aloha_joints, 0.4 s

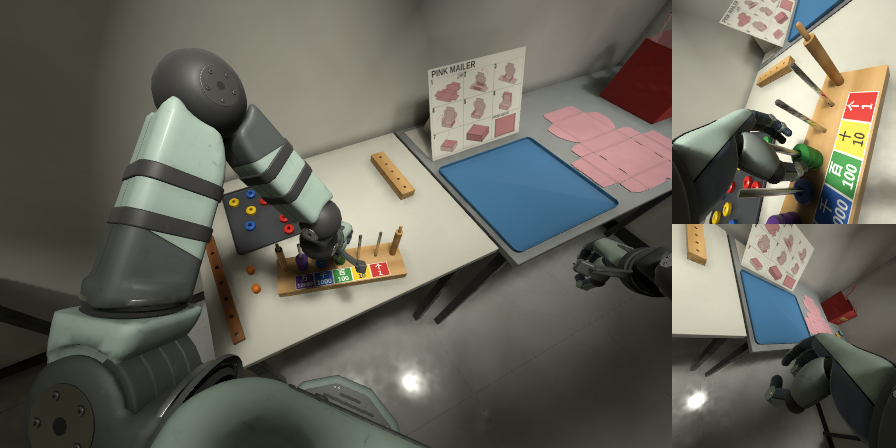R joints 154 51 22 124 46 11 -24, 478 -310 236, 0 1 -100, 99 -14 0, 9, tips 15 24 91, 15 55 91, 5 37 62, -9 34 55. L joints 121 12 31 125 38 36 9, 455 135 97, 0 0 -100, -100 -1 0, 38, tips 12 -14 105, 20 -65 105, 5 -65 106, -8 -34 55. Torso joints 730. Base. Head 21 54. Camera 123 24 693, 54 21 -81, 35 -94 0
[2.118, 0.211, 0.534, 2.186, 0.655, 0.622, 0.160, 0.48, 0.012, -0.014, 0.105, 0.020, -0.065, 0.105, 0.005, -0.065, 0.106, -0.008, -0.034, 0.055, 2.684, 0.893, 0.386, 2.168, 0.806, 0.200, -0.414, 0.11, 0.015, 0.024, 0.091, 0.015, 0.055, 0.091, 0.005, 0.037, 0.062, -0.009, 0.034, 0.055, 0.730, 0.000, 0.000, 0.000, 0.359, 0.949]

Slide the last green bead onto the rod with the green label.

[2.326, 0.318, 0.571, 2.231, 0.684, 0.436, 0.090, 0.48, 0.013, -0.013, 0.105, 0.020, -0.065, 0.105, 0.005, -0.065, 0.106, -0.008, -0.034, 0.055, 2.680, 0.890, 0.388, 2.165, 0.805, 0.198, -0.413, 0.11, 0.014, 0.024, 0.091, 0.015, 0.055, 0.091, 0.005, 0.037, 0.061, -0.009, 0.034, 0.055, 0.730, 0.000, 0.000, 0.000, 0.357, 0.948]
